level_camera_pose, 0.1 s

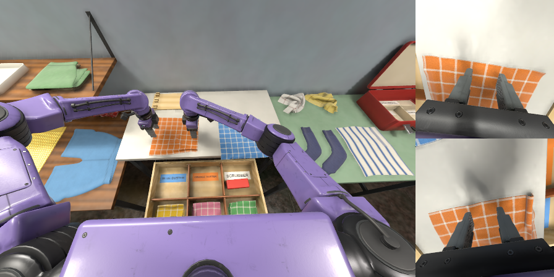R -68 592 408, 0 100 0, -3 0 -100, 44. L -277 592 413, 0 100 0, 3 0 100, 45. Base. Camera 749, 0 85 53, 100 0 0
R483648352500600500497500400044 L431648353500600500503500600045 B500500500

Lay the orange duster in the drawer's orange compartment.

R483653352500600500496500400044 L431653354501600500503500600045
